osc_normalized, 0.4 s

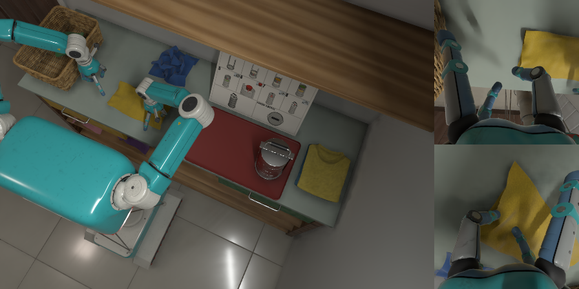R 426 -76 13, 1 0 -100, 8 100 0, 32, tips 0 -23 123, 97 0 108, 0 22 123, -96 0 109. L 430 198 122, 0 0 -100, 77 -64 0, 28, tips 0 21 123, 92 0 112, 0 -21 123, -97 0 108. Base. Camera -44 -583 1330, 31 14 -94, 40 -92 0

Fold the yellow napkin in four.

[0.000, 0.000, 0.000, 0.000, 0.000, 0.000, 0.71, 0.000, 0.036, 0.001, 0.000, 0.000, 0.000, 0.000, -0.029, 0.001, 0.000, 0.000, 0.000, 0.000, 0.000, 0.000, 0.000, 0.000, 0.000, 0.55, 0.000, 0.000, 0.000, 0.000, 0.000, 0.000, 0.000, 0.000, 0.000, 0.000, 0.000, 0.000, 0.000, 0.000, 0.000]
